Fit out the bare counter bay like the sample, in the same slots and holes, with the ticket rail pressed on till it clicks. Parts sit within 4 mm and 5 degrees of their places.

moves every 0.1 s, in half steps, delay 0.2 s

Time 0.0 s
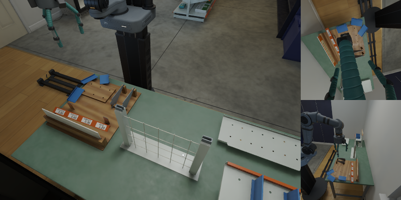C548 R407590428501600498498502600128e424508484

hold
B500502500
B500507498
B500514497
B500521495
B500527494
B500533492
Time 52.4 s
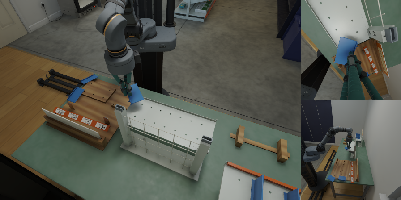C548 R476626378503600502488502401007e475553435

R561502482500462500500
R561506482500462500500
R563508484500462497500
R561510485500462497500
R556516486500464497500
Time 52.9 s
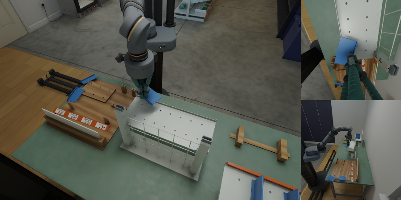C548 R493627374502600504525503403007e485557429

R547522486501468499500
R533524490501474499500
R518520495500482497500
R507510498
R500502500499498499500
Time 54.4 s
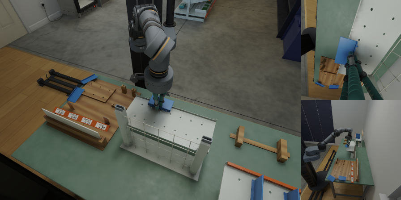C548 R506637369499600509559508420007e496567420

hold
hold
hold
hold
R501480501499500501500
R501462501497502503500
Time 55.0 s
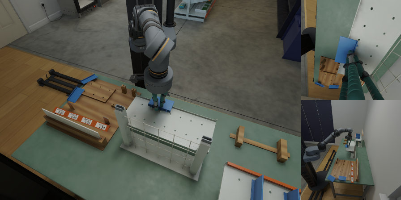C548 R506637369499600508559507420017e496568420

R503464503492508506500
R503478505486514506540
R502488507481520510540
R502492510478524510540
R508494512474524509540
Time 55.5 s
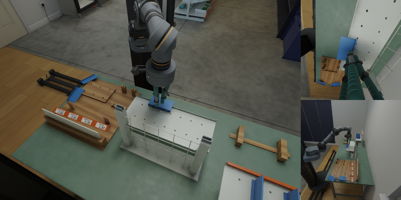C548 R506630369495600501553503415022e496560427

R508496512472524507540e489464560
R506496511473524506538
R503496511475524504500
R508498512473526503500
R508498512473526503500
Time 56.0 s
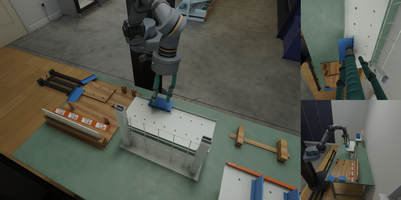C548 R508629372487597480535486407060e495551440

R506498514475526504500
R506498514476528503500
R508498515476528503500
R508498515478530504500
R508500518479532505500
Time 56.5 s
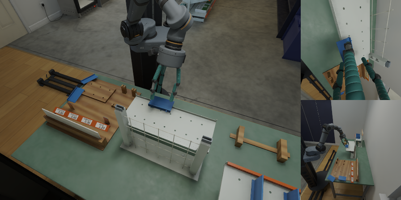C548 R510629376477589461513463408080e496547450

R510502519482532505500
R511504521483532507500
R511506521484532509500
R512510519485532511500
R512514516485532511500
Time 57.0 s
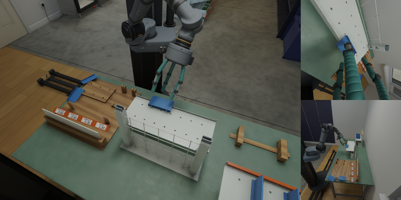C548 R512629381459579454487445418080e507548452

R508520509485530511500
R504522501485526511500
R500518497486518509500
R500512497489510506500
R499506499495506503500
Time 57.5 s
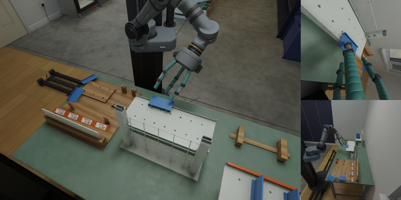C548 R515634384439567458472432432080e521556447

hold
hold
hold
hold
R492504485
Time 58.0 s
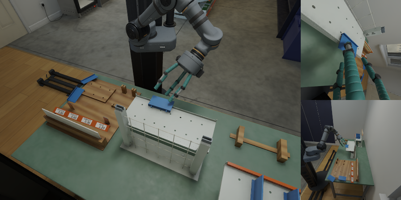C548 R515635383436564458471429436080e523558446

R486508471
R479510463
R481510461500498500500
R482510466
R487506472500498500500
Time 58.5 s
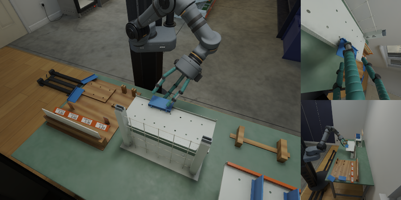C548 R511636377436565458471429436080e522559443

R493498483
R498486493
R500478500
R500478500
R499480499
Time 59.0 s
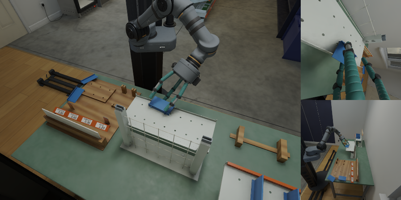C548 R509636372437565457472429435080e520561440

R500486497
R501492499
hold
R500500500
R500500500500500500460
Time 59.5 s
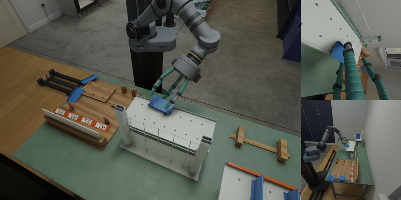C548 R509632372437565457472429435080e520559441

R500500500500500500460
R500500500500500500460
R500500500500500500460
R500500500500500500460
R500500500500500500460
R500500500500500500460
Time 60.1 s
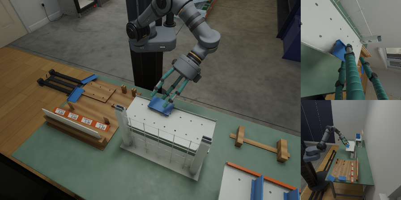C548 R509632372437565457472429435060e520559441

R500500500500500500460
R500500500500500500467
hold
hold
hold
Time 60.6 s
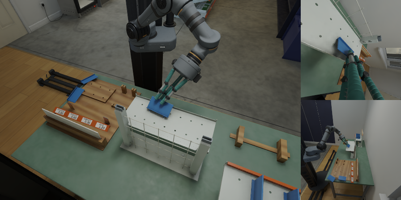C548 R509632372437564457472429435013e520559441

hold
hold
hold
hold
R501484501504498501500
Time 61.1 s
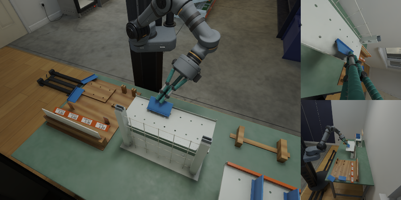C548 R509631372437564457471429436009e520558441

R503466500507496501500
R504464496511490502500
R507474493516484503500
R513482485519476503500
R517486481520474505500
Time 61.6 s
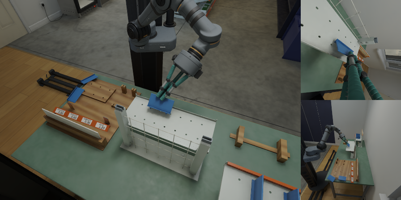C548 R509626372438566458475432431009e518556442

R519488479523472504500
R521490476523470504500
R523494475522470506500
R524496476520470505500
R523496477520470505500
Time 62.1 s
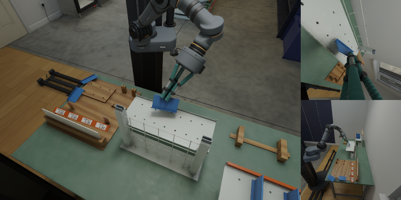C548 R515622366447573457499449414009e518555441

R521496476520470505500
R521496476520468505500
R523498475519468503500
R523498475517468505500
R524498476516468503500
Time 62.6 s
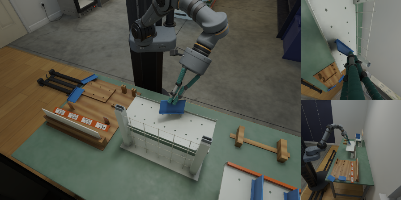C548 R520621360454578458524465409009e520556438

R524498476516466503500
R521500476516466503500
R521500476516466503500
R524502476514466505500
R524502476513466504500
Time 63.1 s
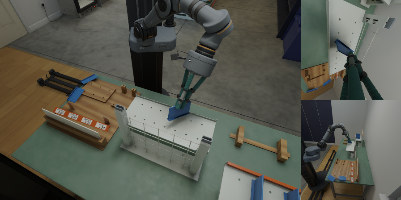C548 R527620353465584459555483418009e522560432

R521502476513466504500
R521504476511464502500
R521508476511464502500
R520512480510466504500
R516514482507468504500
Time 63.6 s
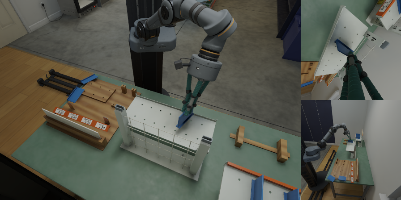C548 R533621347474588460577494436009e525565427

R511512488506476503500
R505510494504484501500
R503506497503492500500
hold
hold
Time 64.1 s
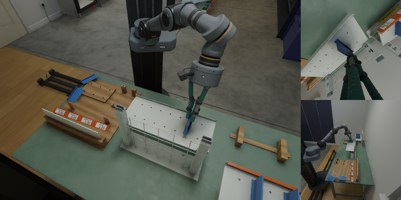C548 R536625343482590462591500458009e525570423

hold
hold
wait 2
R500510494
R498520490
R500522492
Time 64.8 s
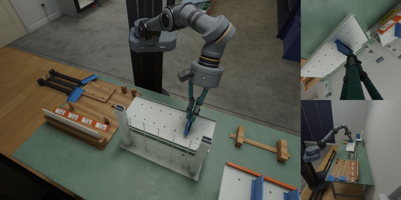C548 R536625343482591462591500458008e525570423

R500518497
R500510500
R500510500500500500500
hold
hold
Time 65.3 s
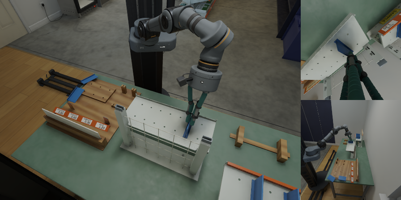C548 R536628342483591462591500458008e525571422

hold
R500508500500500500517
hold
hold
hold
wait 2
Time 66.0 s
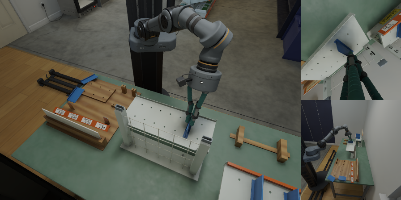C548 R536628342483591462591499458008e524571422

R501504499
hold
hold
hold
R502488504
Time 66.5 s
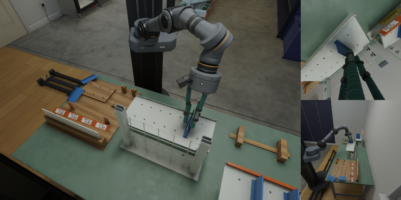C548 R536629342483591462591499458026e524571422

R505468512
R508456518
R510458519
R505470512
R503488505
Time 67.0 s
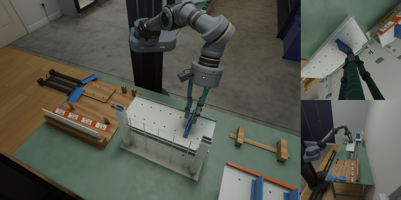C548 R538622345483591461591499458026e526568425

hold
hold
hold
R495486509500508497500
R488472519498516493500
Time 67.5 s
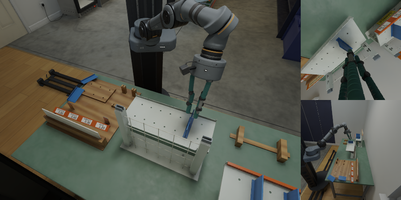C548 R538620346483591462591499458026e526568425

R471464533497524492500
R453466541497530489500e448448540
R437474543495532488500e433446545
R427484542494534486500
R426492541494534486500
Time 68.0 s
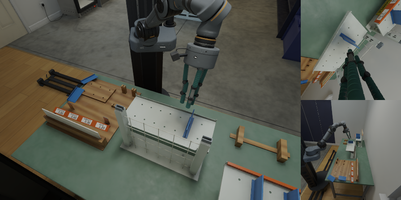C548 R530612353482591462580491441026e520559431

R427498540495534488500
R427504540495534488500
R426506538492536488500
R424506537492536488500
R424510537495534488500
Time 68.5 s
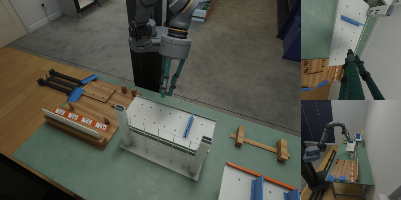C548 R508612365481590461553476419026e499545447

R426512535495534488500
R426514535494534486500
R426516535494534486500
R426516535495534488500
R427518534496534486500
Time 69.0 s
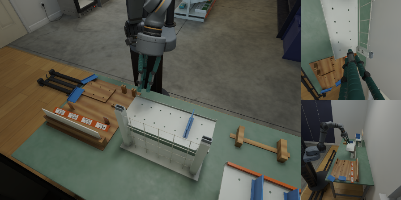C548 R488615375481590461520465409026e485540458

R425518533496532486500
R425520533496534486500
R427520534496534486500
R428522532496534486500
R428522532499534486500
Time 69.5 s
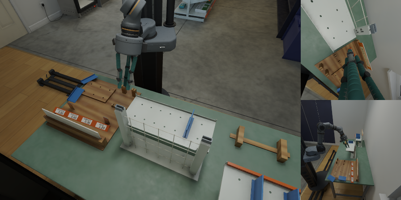C548 R467620384481591463486460409026e475538467

R428522532499534486500
R430524534499532486500
R430526534501534484500
R430526534502534486500
R431526532504534487500
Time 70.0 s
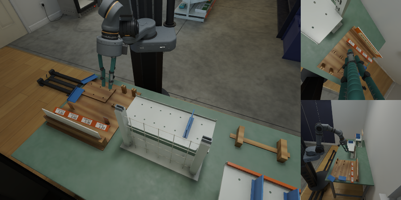C548 R450626392482593467456463418026e468538470

R432526531504534487500
R432526531505534486500
R431526532505534486500
R431528532506534487500
R434528532505534488500
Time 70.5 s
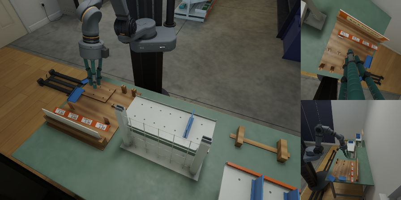C548 R431633401486596476427474436026e459539469

R437528532507534490500
R437528532509534490500
R435530531509534490500
R435530531509534490500
R437530532509534492500
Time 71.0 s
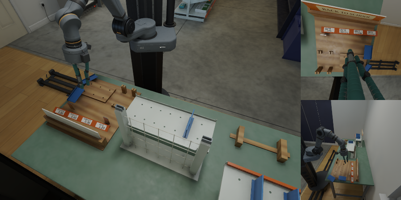C548 R411642410492599488407488465026e445544464

R437532532509534492500
R438534530511532494500
R438534530511534494500
R439534532512534495500
R442536532512534495500
